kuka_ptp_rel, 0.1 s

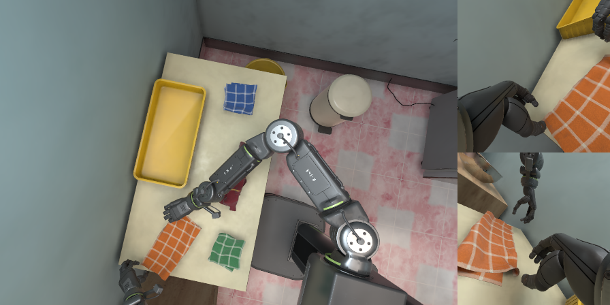R joints 80 48 -108 103 14 -14 69, 561 -83 57, 29 29 -91, 65 64 42, 30, tips 12 18 104, 18 60 105, 3 60 105, -11 61 102, -23 63 92. L joints 98 32 -120 81 84 -35 32, 628 129 72, -6 -1 -100, -91 42 5, 40, tips 13 -19 105, 17 -60 105, 3 -83 105, -11 -84 102, -23 -82 89. Torso joints 663. Base. Camera 418 -282 995, 2 -7 -100, -96 -27 0

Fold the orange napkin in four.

R: PTP_REL {A1 -4.44, A2 -0.22, A3 4.17, A4 -2.24, A5 -2.55, A6 4.38, A7 -1.13}
R: GRIP(29.6)
L: GRIP(39.6)
